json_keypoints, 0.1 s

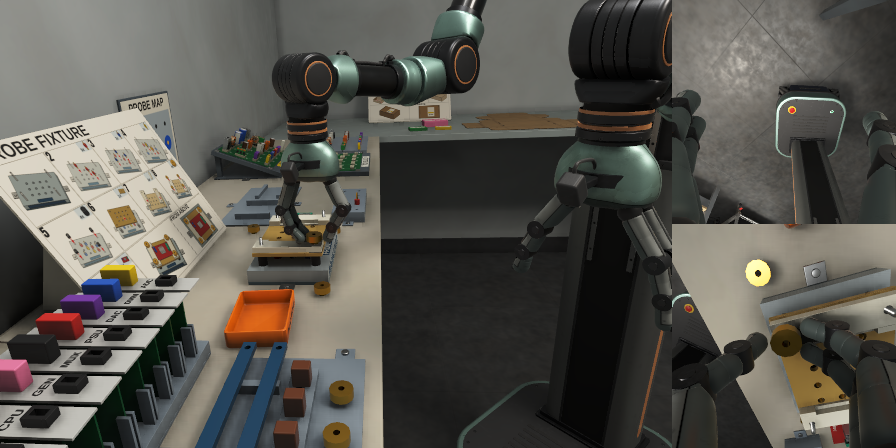R 559 -205 83, 0 0 -100, 58 -82 0, 26, tips 0 -22 145, 12 21 147, -12 21 147. L 484 183 114, 0 0 -100, 0 -100 0, 126, tips 0 75 145, 12 -74 147, -12 -74 147. Base. Camera 941 367 348, -56 -75 -35, -79 61 -5
{"right": {"points": [558.6, -205.1, 202.5, 545.2, -186.1, 82.6, 571.9, -223.8, 82.5], "thumb": [0.0, -22.2, 145.2], "index": [11.5, 21.0, 146.6], "middle": [-11.5, 21.1, 146.7]}, "left": {"points": [484.4, 182.9, 233.9, 484.2, 109.8, 113.9, 484.2, 255.9, 113.9], "thumb": [0.0, 75.2, 145.4], "index": [11.5, -74.1, 146.5], "middle": [-11.5, -74.1, 146.5]}, "base": [0.0, 0.0, 0.000]}

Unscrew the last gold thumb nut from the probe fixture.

{"right": {"points": [559.4, -204.9, 202.4, 556.7, -181.7, 82.4, 561.8, -227.8, 82.3], "thumb": [0.0, -22.4, 145.2], "index": [11.5, 20.9, 146.5], "middle": [-11.5, 20.6, 146.6]}, "left": {"points": [484.2, 182.7, 233.9, 484.1, 109.7, 114.0, 484.1, 255.8, 113.9]}, "base": [0.0, -0.1, 0.000]}
